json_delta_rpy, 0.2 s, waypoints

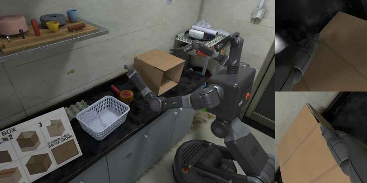R 627 -169 243, 26 94 -22, 72 -35 -60, 29, tips 56 104 75, 26 141 100, 4 154 101, -18 145 97, -39 122 87. L 671 109 118, 4 -99 -10, -31 -11 94, 28, tips 55 -104 74, 26 -140 101, 4 -154 101, -18 -146 97, -39 -122 87. Base. Camera -244 1065 934, 58 -56 -60, -68 -73 2

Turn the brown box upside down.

{"right": {"position": {"x": 1.3, "y": 1.6, "z": -0.5}, "rotation": {"roll": 0.0, "pitch": 0.1, "yaw": 0.1}, "grip": 0.29, "thumb": {"thumb_x": 0.2, "thumb_y": -0.7, "thumb_z": 0.5}, "index": {"index_x": 0.9, "index_y": 2.4, "index_z": -3.3}, "middle": {"middle_x": 0.0, "middle_y": -0.6, "middle_z": 1.5}, "ring": {"ring_x": 0.8, "ring_y": 0.3, "ring_z": 0.2}, "little": {"little_x": -0.3, "little_y": 1.6, "little_z": -2.8}}, "left": {"position": {"x": -0.3, "y": 1.5, "z": -1.1}, "rotation": {"roll": -0.1, "pitch": 0.0, "yaw": 0.0}, "grip": 0.30, "thumb": {"thumb_x": 0.2, "thumb_y": 0.3, "thumb_z": 0.0}, "index": {"index_x": 0.5, "index_y": -3.0, "index_z": -4.1}, "middle": {"middle_x": 0.8, "middle_y": -1.6, "middle_z": -1.9}, "ring": {"ring_x": 1.0, "ring_y": 1.1, "ring_z": 0.3}, "little": {"little_x": -0.3, "little_y": -1.7, "little_z": -2.8}}, "base": {"forward": 0.0, "left": 0.1, "turn_left": 0.0}}
